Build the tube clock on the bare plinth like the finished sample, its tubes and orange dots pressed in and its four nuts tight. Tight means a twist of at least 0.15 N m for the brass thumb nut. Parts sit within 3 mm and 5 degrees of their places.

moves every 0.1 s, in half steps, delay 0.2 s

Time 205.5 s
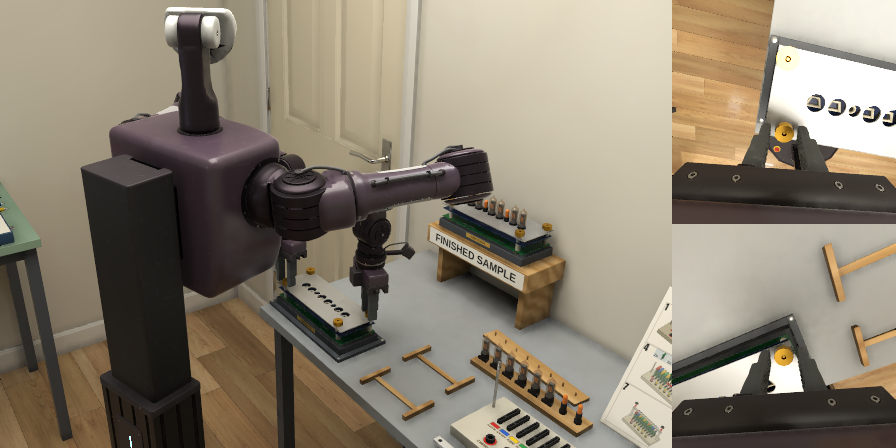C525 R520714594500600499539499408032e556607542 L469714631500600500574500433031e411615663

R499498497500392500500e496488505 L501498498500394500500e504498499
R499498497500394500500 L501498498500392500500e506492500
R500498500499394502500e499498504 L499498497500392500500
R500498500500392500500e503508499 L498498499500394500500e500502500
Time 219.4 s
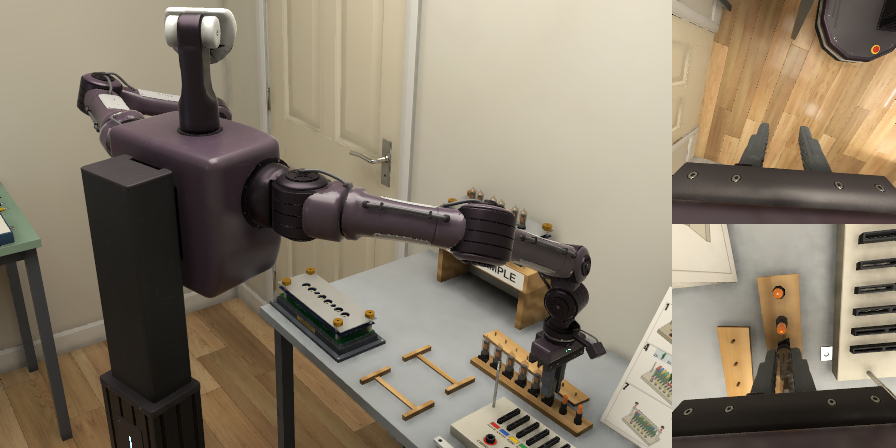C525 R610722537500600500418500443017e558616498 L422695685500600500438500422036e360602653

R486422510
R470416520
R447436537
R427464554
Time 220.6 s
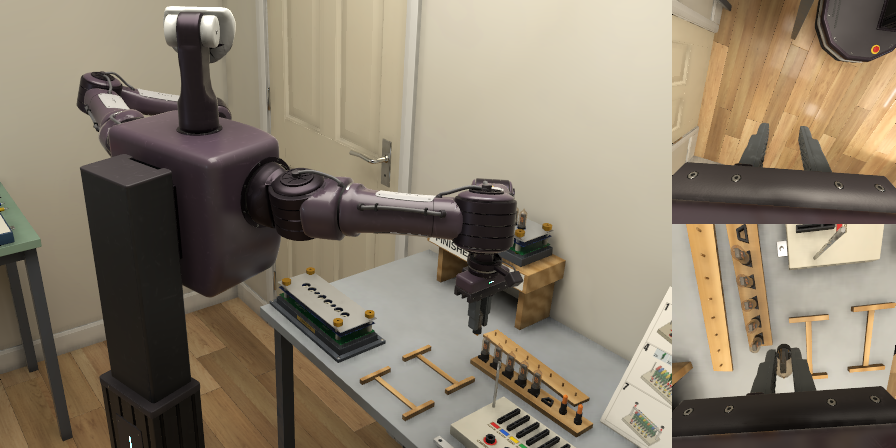C525 R573701564500600500418500443017e557609495 L422695685500600500438500422036e360602653

R415498564e512490572
R415498564e509494573
R413500564e504492582
R414498562e499484590
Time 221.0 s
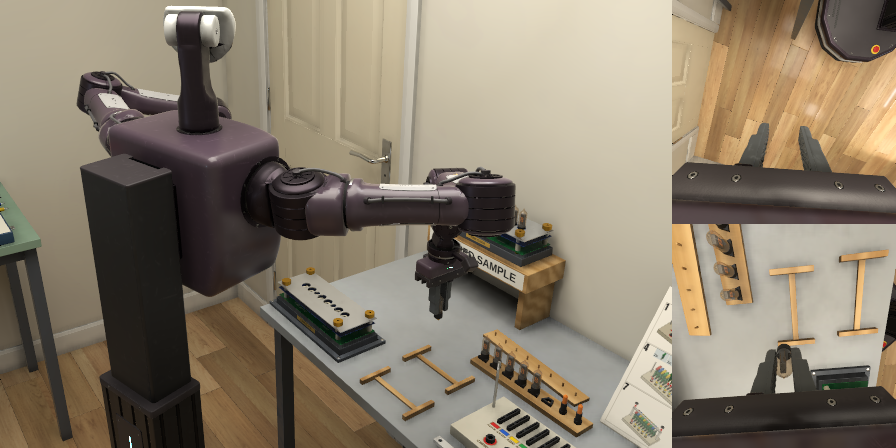C525 R555701579500600500418500443017e559608508 L422695685500600500438500422036e360602653

R416496562e494484593
R416500562e490494592
R416502562e480498597
R417498565e471484598 L501498498
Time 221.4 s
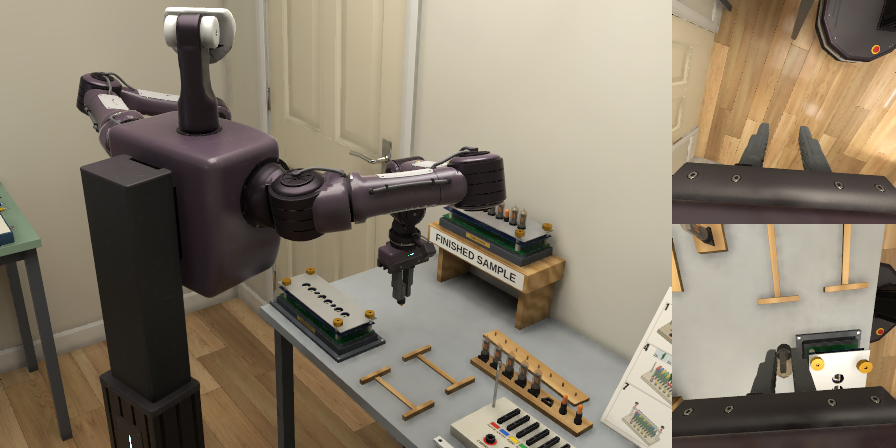C525 R535701593500600499418500443017e559605527 L422695685500600500438500422036e360602653

R416498562e463486597
R418496563
R416500560
R416500562
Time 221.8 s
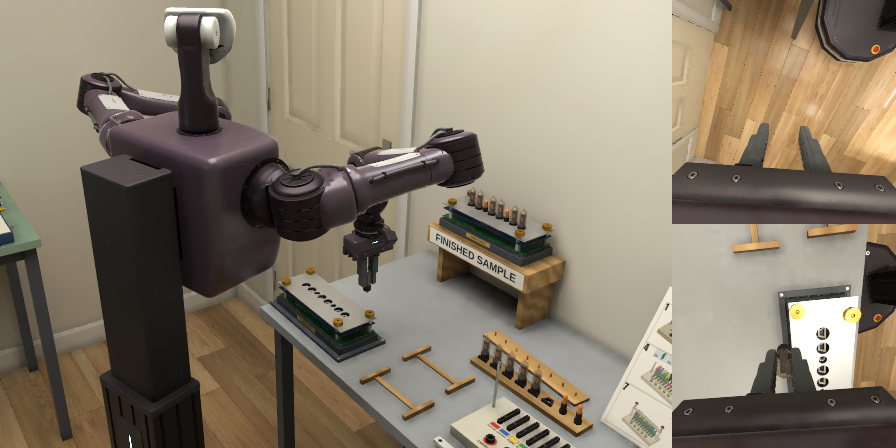C525 R517701608500600499418500443017e553602548 L422695685500600500438500422036e360602653

R416500562e438504585
R418500561e429486579
R421506560e422494575
R425516555e425514566
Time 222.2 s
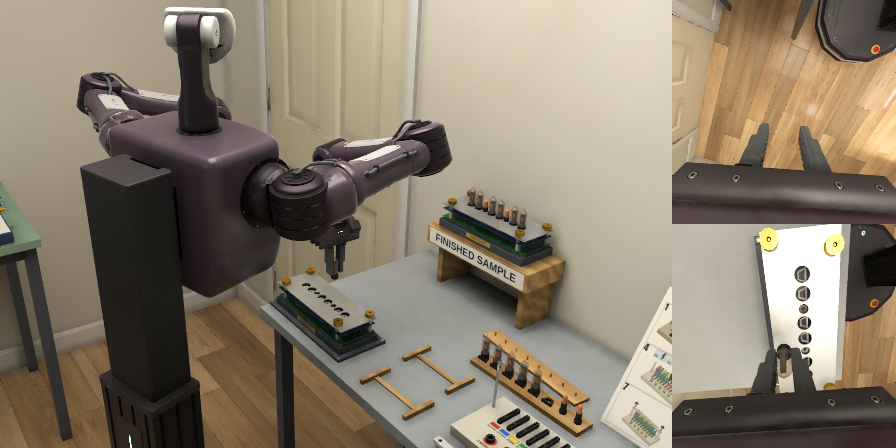C525 R498701622500600499418499443017e542604567 L422695685500600500438500422036e360602653

R453534533
R484544511
R500530500
hold
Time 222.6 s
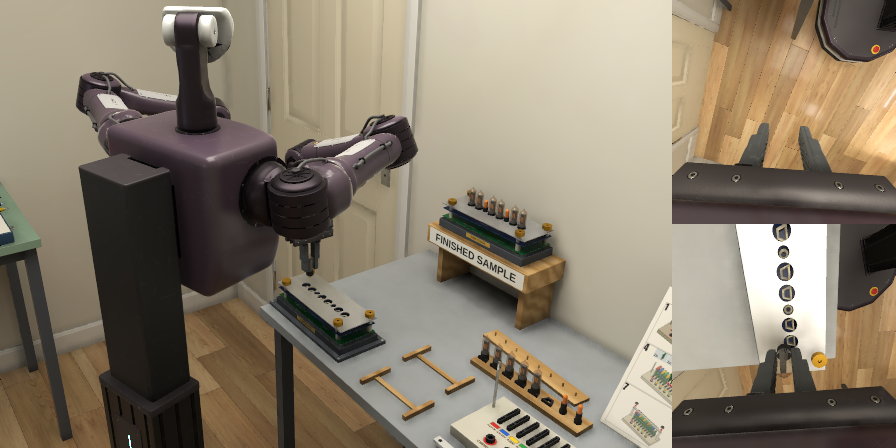C525 R484707632500600499418500443017e527605580 L422695685500600500438500422036e360602653

hold
hold
hold
hold
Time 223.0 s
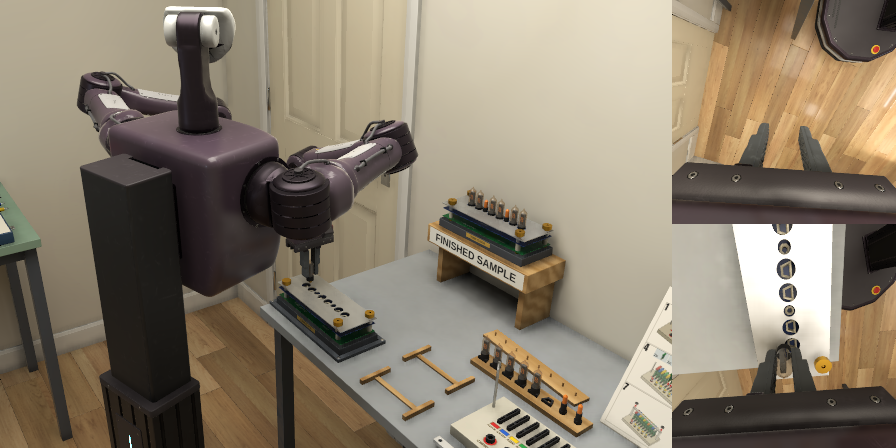C525 R484709632500600500418500443017e527608580 L422695685500600500438500422036e360602653

R504500495
hold
hold
R499498496
